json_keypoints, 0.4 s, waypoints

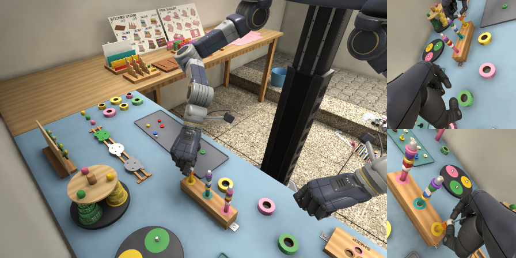R 587 -7 898, 2 1 -100, 89 45 3, 4, tips 18 33 106, 18 59 109, 6 45 66, -10 42 59, -22 41 53. L 471 320 942, 1 -2 -100, -66 75 -2, 11, tips 18 -29 106, 17 -65 108, 7 -44 74, -10 -40 66, -22 -39 60. Base. Camera 907 356 1444, -53 -58 -62, -74 67 0
{"right": {"points": [584.5, -8.3, 1017.8, 576.8, -12.1, 897.6, 598.0, -1.6, 898.2], "thumb": [17.6, 33.2, 106.2], "index": [18.0, 59.2, 108.7], "middle": [6.2, 44.5, 66.4], "ring": [-9.9, 41.7, 58.8], "little": [-21.9, 40.6, 53.5]}, "left": {"points": [469.2, 322.5, 1062.0, 460.8, 331.8, 941.7, 481.1, 308.8, 942.4], "thumb": [17.9, -28.9, 106.2], "index": [17.4, -65.4, 108.0], "middle": [6.6, -43.7, 74.1], "ring": [-10.2, -40.3, 65.6], "little": [-21.7, -39.0, 59.9]}, "base": [0.0, 0.0, 0.000]}

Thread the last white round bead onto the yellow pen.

{"right": {"points": [584.3, -9.1, 1018.1, 576.6, -12.8, 897.8, 597.7, -2.3, 898.5], "thumb": [17.6, 32.2, 106.7], "index": [18.0, 59.7, 108.7], "middle": [6.2, 44.6, 66.3], "ring": [-10.1, 41.0, 59.3], "little": [-21.7, 40.6, 53.4]}, "left": {"points": [469.3, 322.3, 1061.9, 460.8, 331.7, 941.6, 481.2, 308.6, 942.3], "index": [18.0, -65.2, 107.7], "middle": [6.6, -43.9, 73.6], "ring": [-10.3, -40.3, 65.7], "little": [-21.4, -39.0, 60.0]}, "base": [0.0, -0.1, 0.000]}
